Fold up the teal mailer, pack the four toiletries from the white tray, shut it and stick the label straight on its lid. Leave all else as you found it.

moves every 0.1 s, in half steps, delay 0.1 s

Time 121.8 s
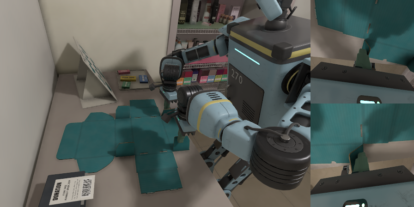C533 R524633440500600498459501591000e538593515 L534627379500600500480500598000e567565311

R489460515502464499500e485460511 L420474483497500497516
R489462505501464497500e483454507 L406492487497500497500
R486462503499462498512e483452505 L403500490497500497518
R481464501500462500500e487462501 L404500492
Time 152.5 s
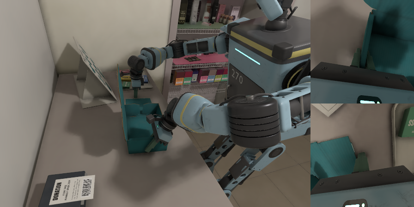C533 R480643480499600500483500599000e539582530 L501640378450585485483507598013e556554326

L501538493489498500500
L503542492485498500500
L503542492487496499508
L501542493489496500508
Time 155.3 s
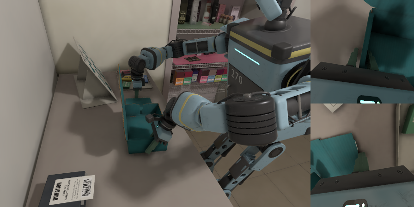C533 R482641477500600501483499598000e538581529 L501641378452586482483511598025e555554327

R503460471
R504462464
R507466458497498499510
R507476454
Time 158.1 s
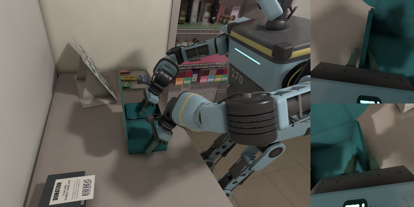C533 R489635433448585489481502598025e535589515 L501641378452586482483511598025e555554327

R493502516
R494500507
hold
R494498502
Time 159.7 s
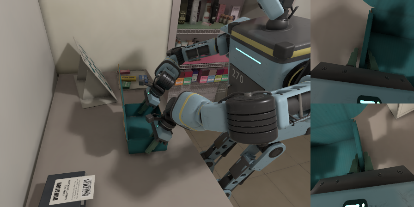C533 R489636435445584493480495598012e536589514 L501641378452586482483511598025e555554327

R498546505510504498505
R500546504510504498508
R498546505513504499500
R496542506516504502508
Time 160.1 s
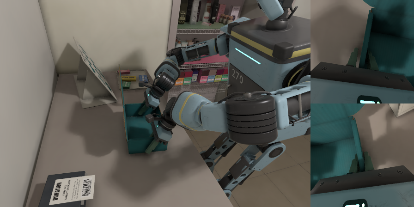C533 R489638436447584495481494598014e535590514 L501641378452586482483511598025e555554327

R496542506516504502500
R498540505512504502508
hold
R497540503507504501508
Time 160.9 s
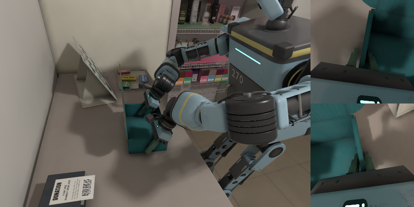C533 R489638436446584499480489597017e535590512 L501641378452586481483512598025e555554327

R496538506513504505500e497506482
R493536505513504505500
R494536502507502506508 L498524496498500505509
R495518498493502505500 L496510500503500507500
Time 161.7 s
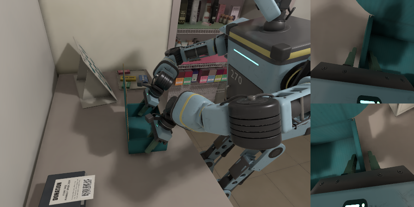C533 R489635436451587496481494598034e534588514 L500636378452587487482505598034e557552324

R510442503500502478500 L508444499509500479500
R510454504503502481500 L511454500503500481500
R509456505503500481500e488468492 L511456500503500481500
R508466503501500487500 L509466501503500486500
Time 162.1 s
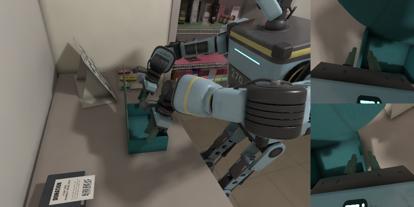C533 R490620436465594494482500598034e531580513 L502621378465593493482500598034e560542321

L504488500501500493500
R502506499501500497500
hold
R500504500 L500506500
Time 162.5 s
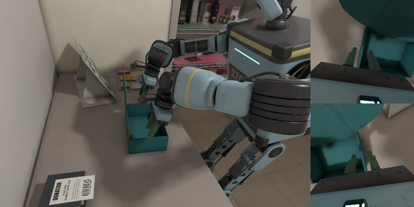C533 R491615437471596495482500598034e530577512 L503616378471596495482500598034e561539321

hold
L502506499
R500508500 L504508498
R500510500
L502506499
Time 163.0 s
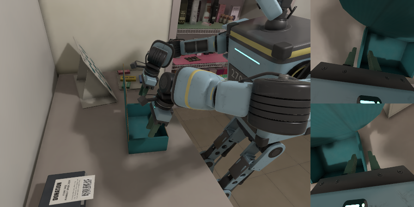C533 R491615437471596495482500598034e530577512 L503617378471596495482500598034e561539320

hold
hold
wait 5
R500500500 L498500501
hold
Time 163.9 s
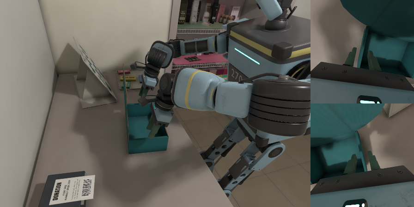C533 R491616437471596495482500598034e530577512 L503617378471596495482500598034e561539320

L500500500
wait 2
B500500501
B502498511
B505494528
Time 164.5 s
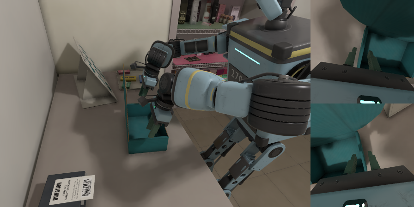C533 R491615437471596495482500598034e530577512 L503617377471596495482500598034e561539320

B508491541
B508491542
B506493531
B502497514
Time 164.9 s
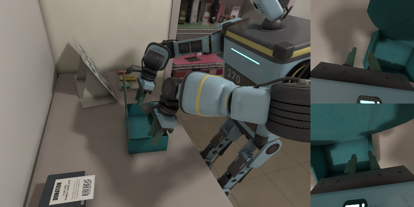C533 R487616424472596491470500595034e516577503 L506617366472596491470500596034e571539316

hold
hold
hold
hold
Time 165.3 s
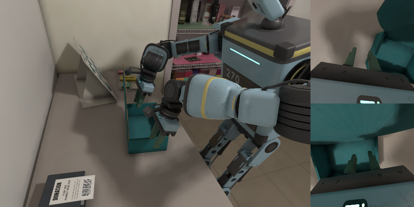C533 R488615422472596491469500595034e516577502 L507617365472596491469500595034e572539316

R489504546 L507492488504490499500
R480506590501502498500 L516484475505480497500
R479508607500504494500 L515486479507472496500
R479510607502504491507 L509494487511468495503
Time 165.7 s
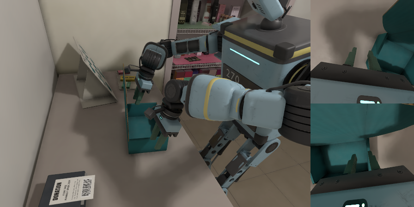C533 R485616432472596492470499595034e518577511 L509615362474596491462498593034e574539314

R478510603502506491500 L505496488511466493500
R478508603501506489509e527484571 L506496490511466493500
R478510605501506489500e528482567 L506496492511466495500
R478508605504508491507e530484560 L506496492509466496500
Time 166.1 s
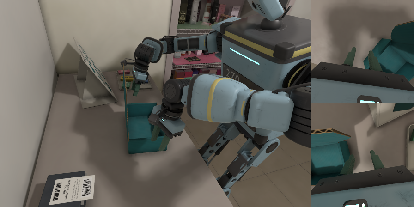C533 R479618458480598494474501597048e526575532 L511614360481598493437493578037e576539312

R478510605504508491500 L506494490509466494500
R478508603501506489508 L506494490511468493500
R478510603501506489500 L506498490511468495503
R478508603502506491507 L504496493511466495500
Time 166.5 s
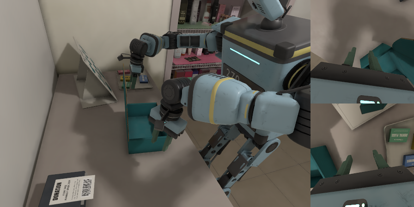C533 R475620478486599496478501598063e531572541 L512613358486599496421491561037e577540311

R478508605504506491500 L506496492511466495500
R478508605504506491500 L506496490509466496500
R480508603504506491500 L506494490509466494500e505494497
R480510603502506491500 L506494492511468493500
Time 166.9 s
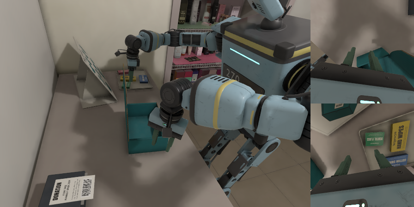C533 R469622501493600498483501599070e536570548 L513612356490599501408490537040e578540309

R478512605502506491500 L504496493511468495500
R479518601502506493500e501492504 L506496492511466495500
R481540584 L506496490511466495500
R486558566502500499500 L506496490511466495500
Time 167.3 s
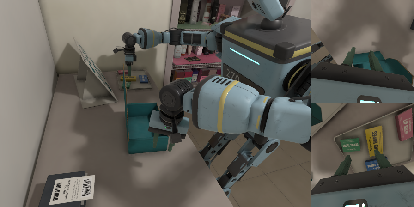C533 R464625524500600499487501599070e538569550 L514611354493600507401492512040e580540308

R493544535 L506496490509468494500
R497514511 L504494491509468494500
L504494493511466495500
L506496492511468495500
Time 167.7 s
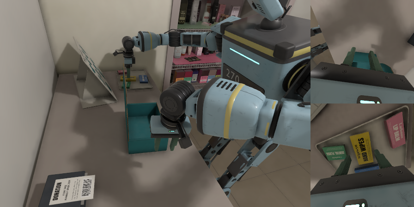C533 R462633533500600500487500599070e538571549 L515609352495599512401497486040e583541305

L505498495505482497500
L501500498502494499500
L500500500
hold
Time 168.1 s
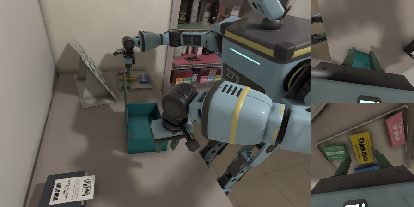C533 R462633533500600500487500599070e538571549 L516609351495598517404500470040e585541304

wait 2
L498498501
R499498498
L500498500
hold
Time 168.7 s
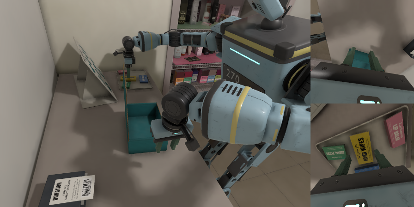C533 R462633533500600500487500599070e538571549 L516609351495598517404500470040e585541304

hold
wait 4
R497516503500500500497
R493532506
R495536505500500500497
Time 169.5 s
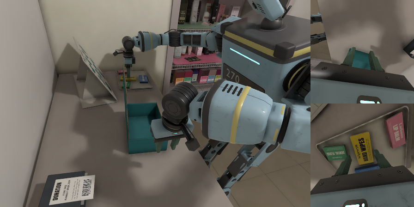C533 R462634533500600500487500599067e537571549 L516608351495598517404500471040e585541304

R499530502
R500516500
hold
hold
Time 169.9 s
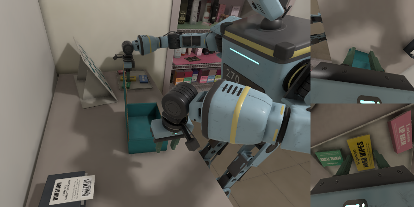C533 R461641533500600500487500599064e537574547 L516608351495598517404500471040e585541304

R500500500500502500497
hold
R500500500500500500497
hold
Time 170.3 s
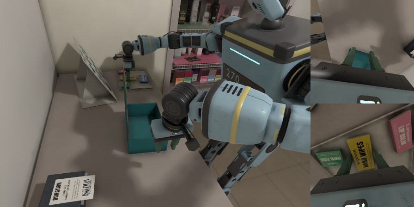C533 R461641533500600500488500599058e537574547 L516608351495598517404500471040e585541304

R500500500500500500497
hold
R500500500500500500497
hold
R503478497500500500497
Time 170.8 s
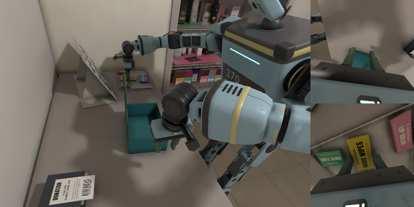C533 R461641533500600500488500599055e537574547 L516608351495598517404500471040e585541304

R505436488
R512416468
R524430442
R535454422499498498500
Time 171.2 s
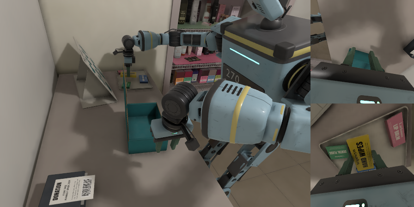C533 R463629530499600500488500599054e538570550 L516608351495598517404500471040e585541304

R540474411e503490505
R543488406
R543492406500498500500
R543492404
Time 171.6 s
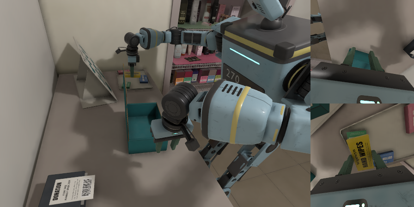C533 R472622511500600500487500599054e539568551 L516608351495598517404500471040e585541304

R543490404
R539490405498498499500
R535490404
R532490401500498500500e465508455
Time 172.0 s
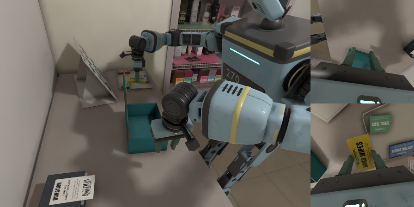C533 R482620490500600500485500599054e535571546 L516608351495598517404500471040e585541304

R529490399500498500500e461506448
R527490398
R525492398
R523490401500498500500
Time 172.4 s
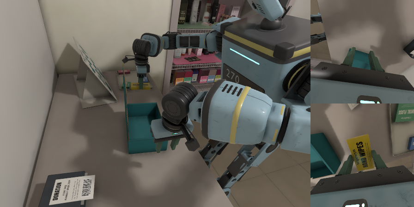C533 R489618468500600500484500599054e527573535 L516609351495598517404500471040e585541304

R521490399
R518490398498498501500
R516490396e471498415
R510490398500498500500e475490412
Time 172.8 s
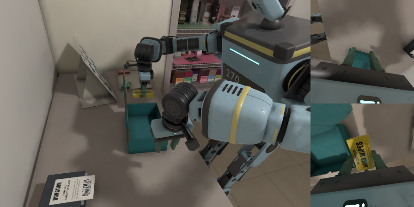C533 R494615446500600500483500599054e519576517 L516608351495598517404500471040e585541304

R506490397e476474409
R506490397500498500500e482474408
R504490398e491482405 Le499492502
R506492397498498501500
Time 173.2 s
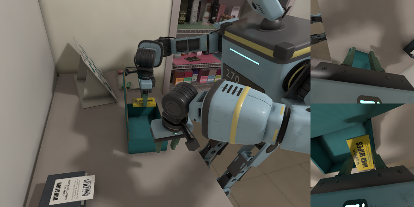C533 R496613423500600500482500598054e514571497 L516608351495598517404500471040e585541304

R506492397
R504508406
R502536421
R503544448501500502500
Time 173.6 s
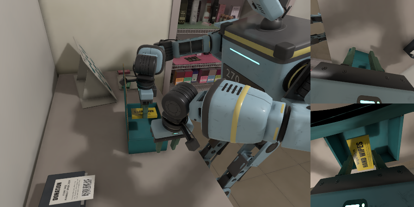C533 R497614398501600500481500598054e517570471 L516608351495598517404500471040e585540304

R501524479
hold
R499500502
hold
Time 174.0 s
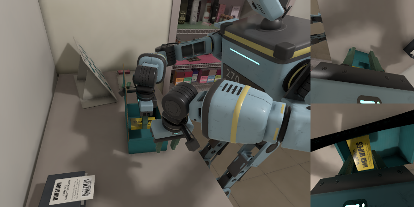C533 R498618394500600500481500598054e518571468 L516608351495598517404500471040e585540304

hold
hold
hold
hold
R500538500
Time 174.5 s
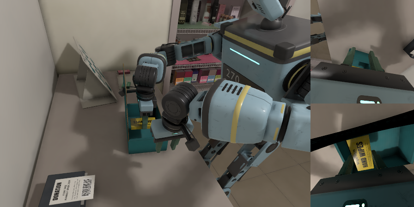C533 R497619394500600500481500598054e518572468 L516608351495598517404500471040e585540304

R500574500500498500500
R502590501e510538499
R501580502e510530499
R501560502
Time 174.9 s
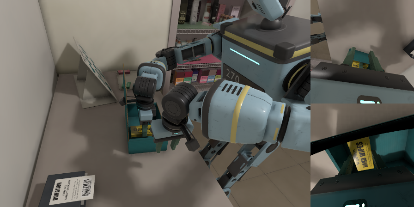C533 R498632393500600500481500598054e519577468 L516609351495598517404500471040e585540304

R501536502501500502516
R501516502
R500504500500500500500
hold
